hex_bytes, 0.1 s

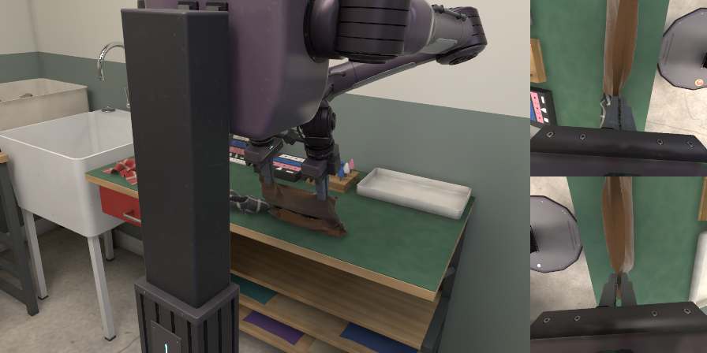R 155 444 978, 16 96 25, 53 -29 79, 6. L 21 445 1070, 16 96 25, -53 30 -80, 2. Base. Camera 1404, 1 38 92, 100 -2 0

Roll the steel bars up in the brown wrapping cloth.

7FD7548537CE7FF7F7F387FE8A085781B7F67FCF3A800800800
